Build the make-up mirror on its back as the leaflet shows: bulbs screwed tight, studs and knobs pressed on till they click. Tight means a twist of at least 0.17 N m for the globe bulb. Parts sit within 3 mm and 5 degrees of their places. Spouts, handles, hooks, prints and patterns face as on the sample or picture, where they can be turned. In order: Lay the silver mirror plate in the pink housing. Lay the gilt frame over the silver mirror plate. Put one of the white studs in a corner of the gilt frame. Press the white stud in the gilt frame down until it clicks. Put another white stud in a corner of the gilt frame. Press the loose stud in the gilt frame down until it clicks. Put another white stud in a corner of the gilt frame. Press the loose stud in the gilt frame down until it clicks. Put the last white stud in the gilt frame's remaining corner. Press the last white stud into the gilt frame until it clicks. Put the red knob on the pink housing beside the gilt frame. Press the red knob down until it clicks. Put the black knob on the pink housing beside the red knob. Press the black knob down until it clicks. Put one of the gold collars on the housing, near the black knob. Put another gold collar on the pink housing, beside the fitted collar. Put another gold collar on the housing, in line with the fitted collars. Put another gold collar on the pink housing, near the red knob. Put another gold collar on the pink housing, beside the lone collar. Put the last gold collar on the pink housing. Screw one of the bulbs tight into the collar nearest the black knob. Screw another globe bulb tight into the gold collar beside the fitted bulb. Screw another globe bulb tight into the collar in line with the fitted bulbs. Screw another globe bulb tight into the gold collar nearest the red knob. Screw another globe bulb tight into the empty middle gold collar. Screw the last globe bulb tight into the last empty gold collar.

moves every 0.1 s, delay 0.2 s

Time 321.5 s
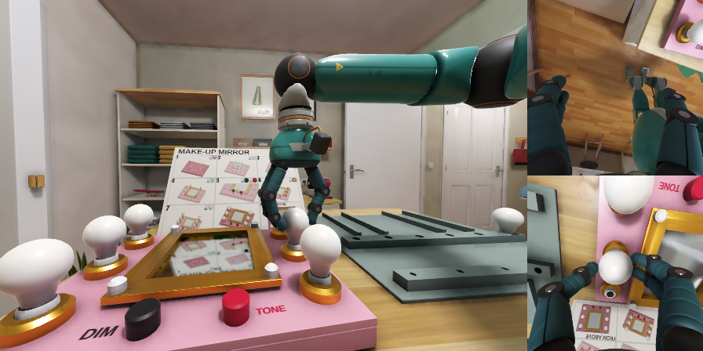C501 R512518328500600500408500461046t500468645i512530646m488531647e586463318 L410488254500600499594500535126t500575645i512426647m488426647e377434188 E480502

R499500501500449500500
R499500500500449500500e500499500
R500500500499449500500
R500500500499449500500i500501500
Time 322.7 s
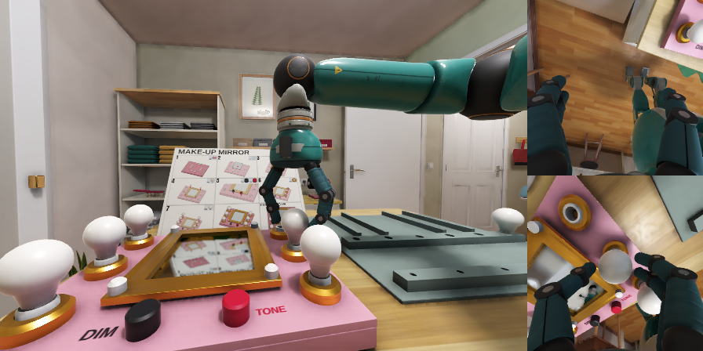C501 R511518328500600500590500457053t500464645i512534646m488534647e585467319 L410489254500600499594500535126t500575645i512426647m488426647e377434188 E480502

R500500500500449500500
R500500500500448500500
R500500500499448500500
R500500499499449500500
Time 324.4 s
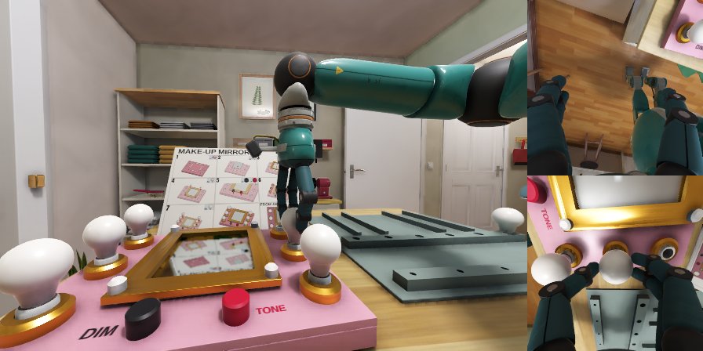C501 R511518327500600500485500599041t500471645i512529646m488529647e585470319 L410488254500600499594500535126t500575645i512426647m488426647e377434188 E480502

R500500500500533500500e499497500
R500500500500544500500
R500500500500550500500
R500500500500553500500e501496499
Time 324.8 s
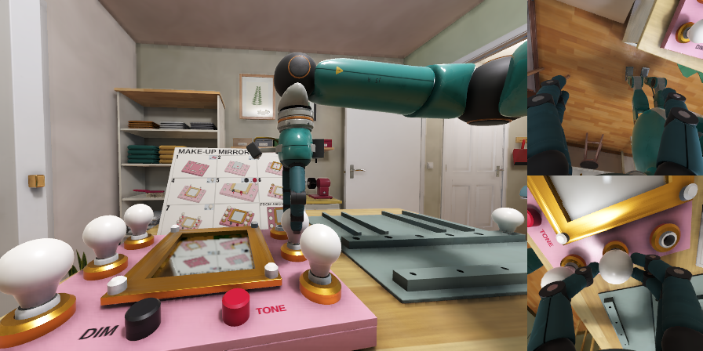C501 R511518327500600500519500598040t500471645i512528646m488528646e585469319 L410488254500600499594500535126t500575645i512426647m488426647e377434188 E480502

R500500500500554500500
R500500500500554500500
R500500500500554499500
R500500500500553499500
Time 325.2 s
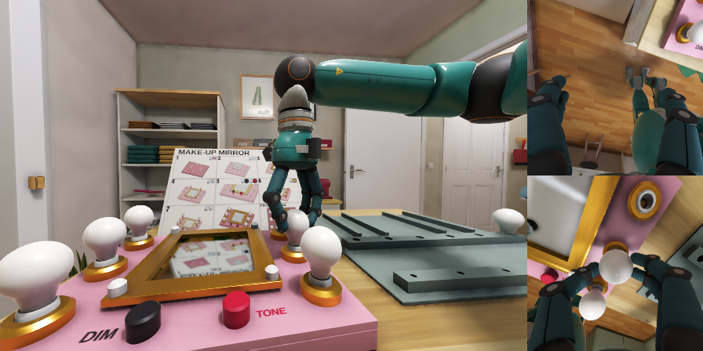C501 R517518324499600500584500555040t500471645i512528646m488528646e591468315 L415489252500600499594500534126t500575645i512426647m488426647e382434185 E480502

R500500500500553500500e500496500
R501500500500554500500
R501500500500554500500
R501500500500554500500
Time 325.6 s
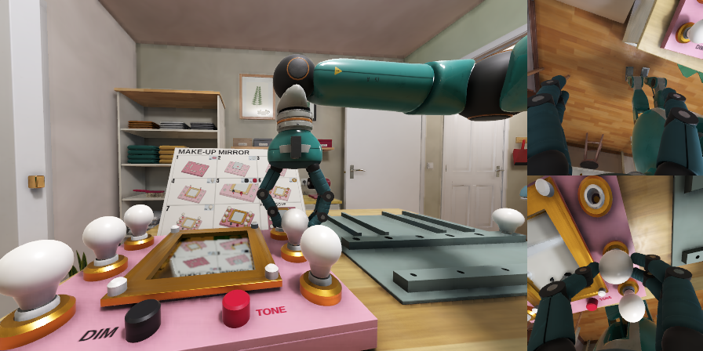C501 R511518328500600500598500478040t500471645i512528646m488528646e585467319 L410489254500600499594500535126t500575645i512426647m488426647e378434188 E480502

R501500500500554500500e500495499
R501500500500554499500
R501501500500554499500
R501500500500553500500
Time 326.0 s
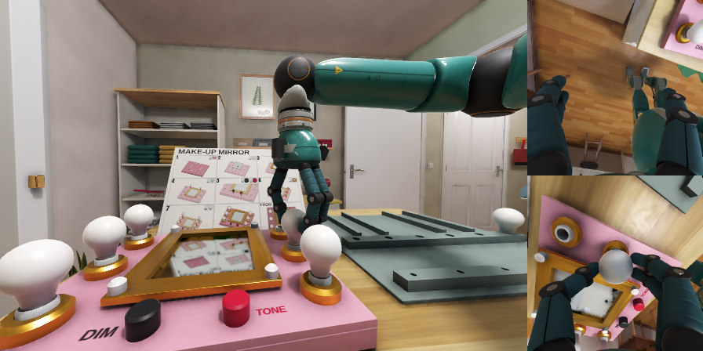C501 R511518328499600500552500414040t500471645i512528646m488528646e586466319 L410488254500600499594500535126t500575645i512426647m488426647e377434188 E480502

R501500499500553500500
R501501499500554500500
R501500499500554499500e499495500
R501500499500553499500
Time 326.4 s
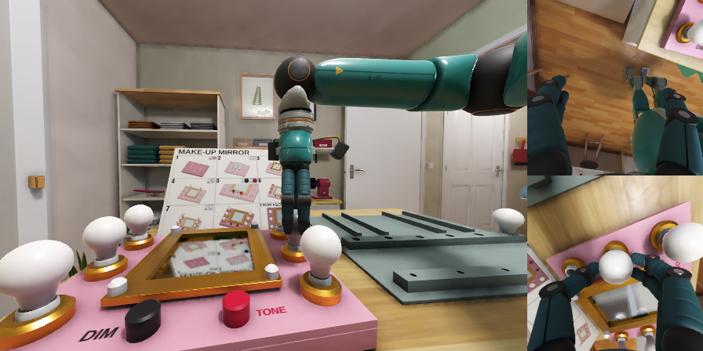C501 R511519328499600500474500403040t500471645i512528646m488528646e586465319 L410489254500600499594500535126t500575645i512426647m488426647e378434188 E480502

R501500499500551500500
R501500499500540500500
R500500499500526500500
R499500501500513500500
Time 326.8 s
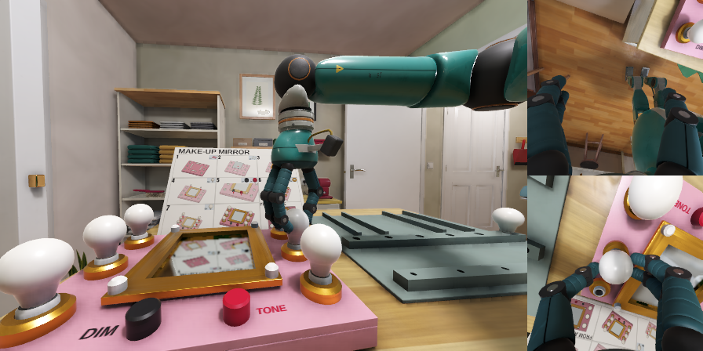C501 R512518328500600500415500448040t500471645i512528646m488529646e586464319 L410488254500600499594500535126t500575645i512426647m488426647e377434188 E480502

R499500502500505500500t500514496m500486497
hold
hold
Rt500507498i500496499m500493499
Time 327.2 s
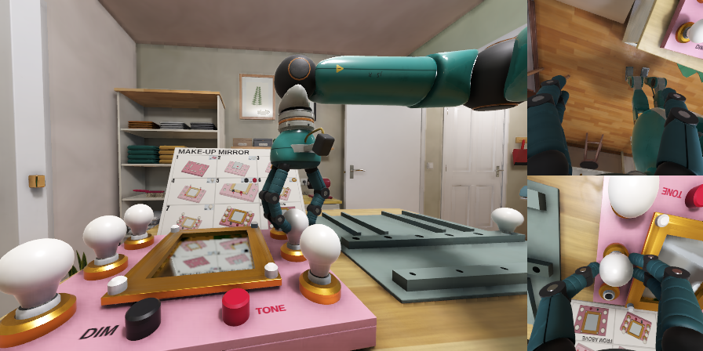C501 R512518327500600499407500463040t500471645i512526646m488530647e586464319 L410488254500600499594500535126t500575645i512426647m488426647e377434188 E480502

R499499503t500501500i500500501m500499500
R499498503t500498500i500502500m500501500
R499496503t500497500i500503500m500503500
R499490502t500497500i500503499m500504500
R501483501t500496500i500505500m500504500
R509477502501497500500i500505500m500502500
R518473505501493500500t500496500i500505500m500502500
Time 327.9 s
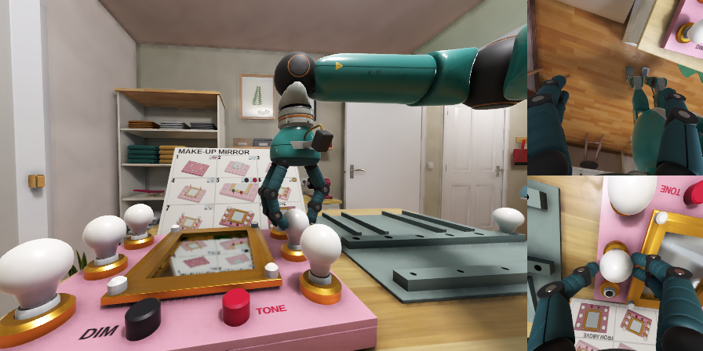C501 R512516328500600499407500464046t500468645i512530647m488533647e586463319 L410488254500600499594500535126t500575645i512426647m488426647e377434188 E480502

R531475507500488500500m500501500
R541481510499483500500e533488480
R546489511499481500500
R546495511500481500500
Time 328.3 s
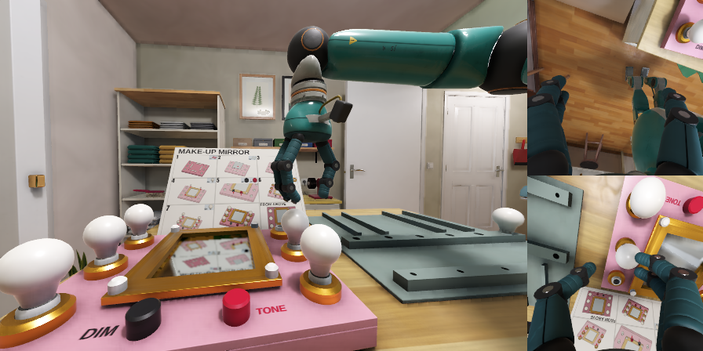C501 R520505330500600500411500454054t500464645i512535647m488535647e592458315 L410488254500600499594500535126t500575645i512426647m488426647e377434188 E480502

R546499511500481500500
R546500511500481500500
R547500511500482499500
R547500512500482499500
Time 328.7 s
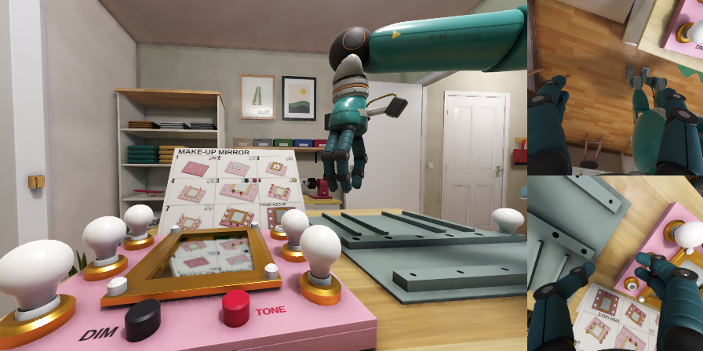C501 R540503334499600500428499431055t500463645i512536646m488535647e607455304 L410489254500600499594500535126t500575645i512426647m488426647e377434188 E480502

R546500512500481500500
R545500511500481500500
R546500511500481500500
R546500511501481500500
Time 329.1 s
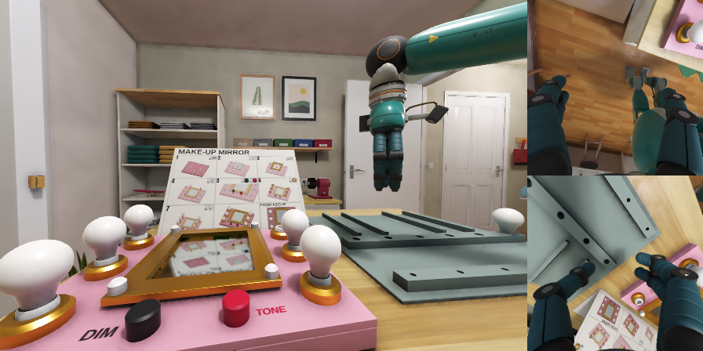C501 R560503340499600500449500414055t500463645i512536646m488535647e618453292 L410489254500600499594500535126t500575645i512426647m488426647e377434188 E480502

R546500511501481500500
R546500511500481499500
R546500512500481499500
R546500512500481500500
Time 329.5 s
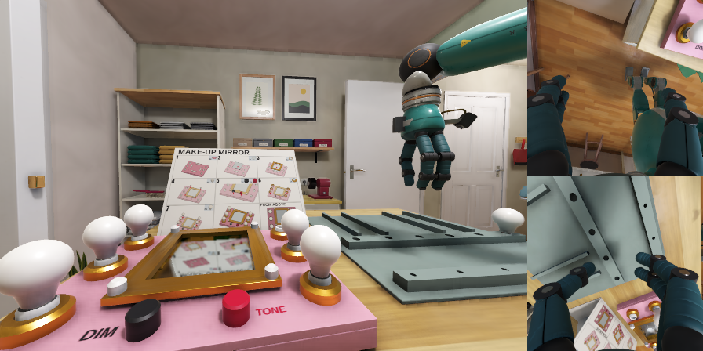C501 R581502344499600501475500403055t500463645i512536646m488535647e623450283 L410489254500600499594500535126t500575645i512426647m488426647e377434188 E480502

R546500511500481500500
R546500511500481500500
R547501511501481499500
R547502511501481499500
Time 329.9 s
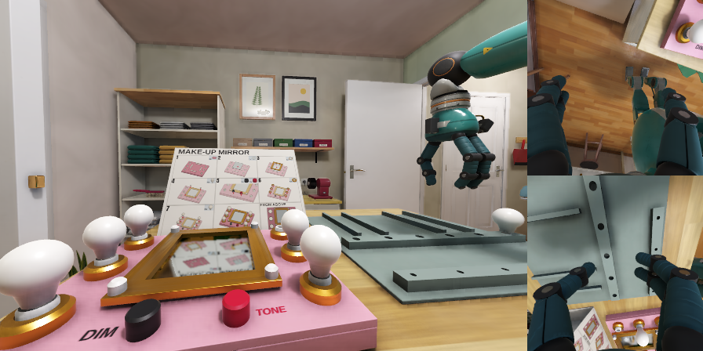C501 R601502350499600500504500400055t500463645i512536646m488535647e625448279 L410489254500600499594500535126t500575645i512426647m488426647e377434188 E480502

R546503512500481500500
R545505512500481500500
R546508512500481499500
R546511511501481499500
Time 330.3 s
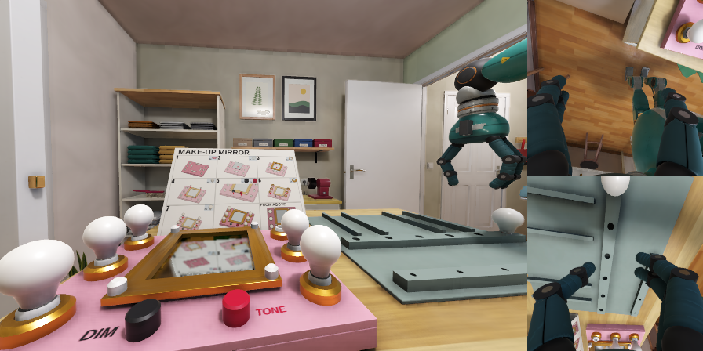C501 R622503355499600501531501405055t500463645i512536646m488535647e625449280 L410489254500600499594500535126t500575645i512426647m488426647e377434188 E480502

R541515510501483500500
R534517508500486499500e491511518
R523517506500490499500
R512514504501494499500
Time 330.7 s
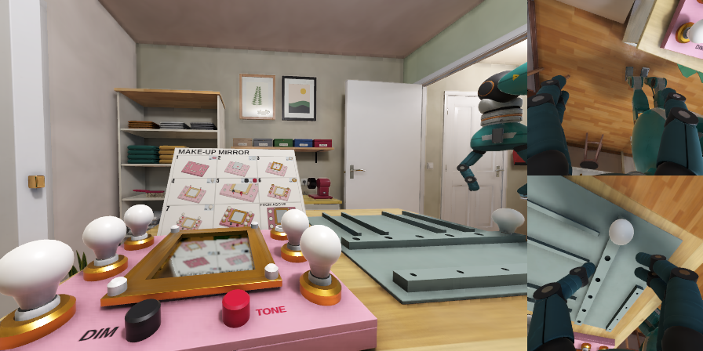C501 R641508359499600501556501417055t500463645i512536646m488535647e622455287 L410489254500600499594500535126t500575645i512426647m488426647e377434188 E480502

R505510501
hold
hold
hold
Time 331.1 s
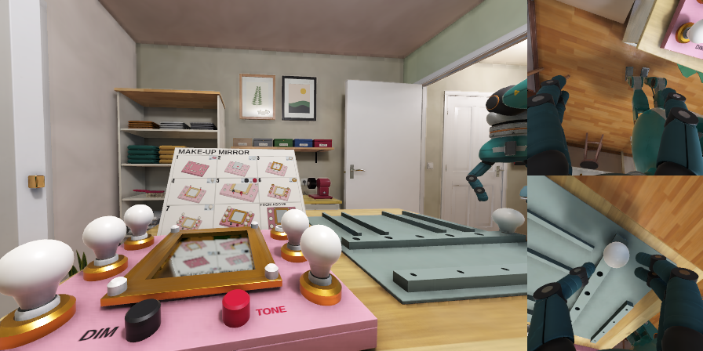C501 R648514361500600501564501423055t500463645i512536646m488535647e620458291 L410489254500600499594500535126t500575645i512426647m488426647e377434188 E480502

R500508500
R501517500500500501500
R500520499
R500519500
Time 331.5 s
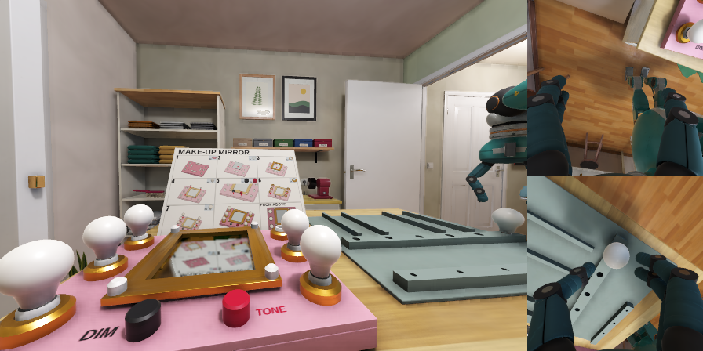C501 R648515361500600501564501423055t500463645i512536646m488535647e621458291 L410489254500600499594500535126t500575645i512426647m488426647e377434188 E480502

R500514500
R500509500t500504500i500496500m500496500
R500505500t500512500i500488500m500488500
Ri500488500
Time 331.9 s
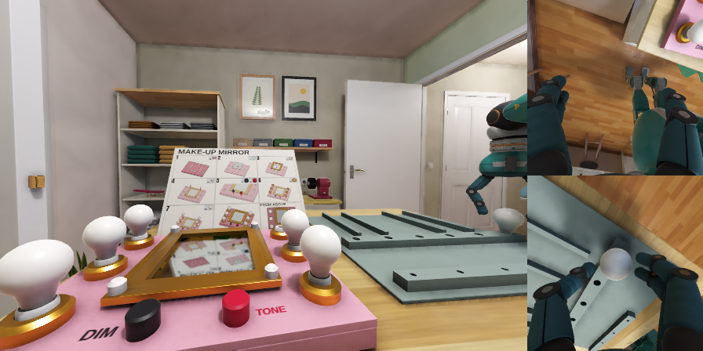C501 R648523361499600501564501423055t500463645i512536646m488535647e621460291 L410489254500600499594500535126t500575645i512426647m488426647e377434188 E480502

R499501500t500503500i500498500m500498500
Rt500505498i500498499m500496498
Rt500510497i500494498m500493498
Rt500511497i500492498m500491498
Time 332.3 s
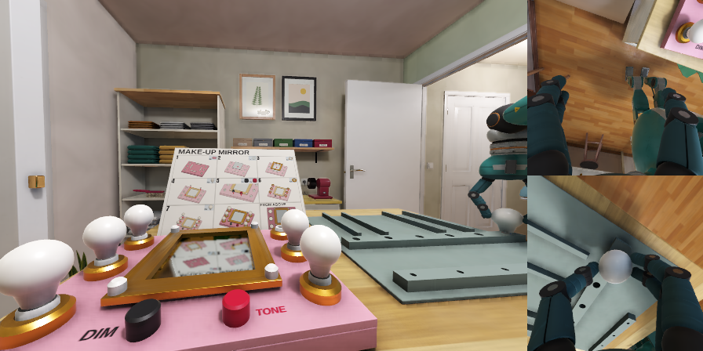C501 R648525361500600501564501423042t500470646i512529647m488529647e621460291 L410489254500600499594500535126t500575645i512426647m488426647e377434188 E480502

R500499500t500512497i500491498m500490498
R500492500
R499484500m500490498
R494476500500497500500
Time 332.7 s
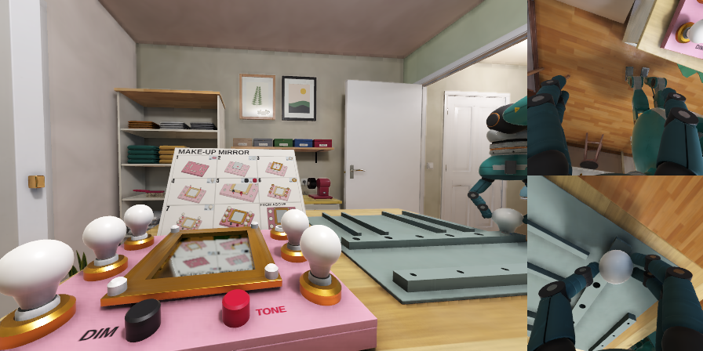C501 R648525361499600501564501423041t500471645i512529646m488529647e621460291 L410489254500600499594500535126t500575645i512426647m488426647e377434188 E480502

R486471498500494500500
R473472496500489500500
R462477494500484500500
R457484494500482500500
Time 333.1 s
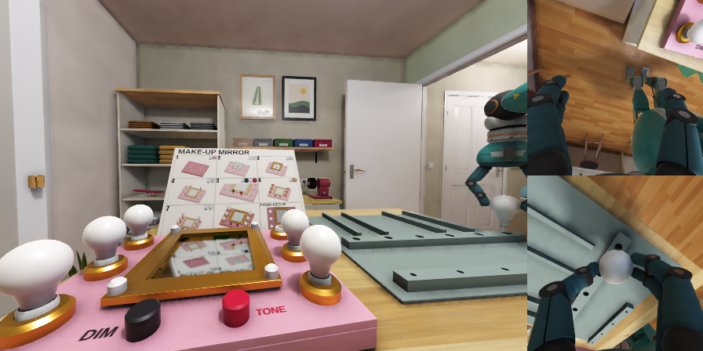C501 R645515360499600501567501426041t500471645i512528646m488529647e622457289 L410489254500600499594500535126t500575645i512426647m488426647e377434188 E480502

R456489494500482500500
R455493494499482500500
R455495494499482501500
R456497495500482501500
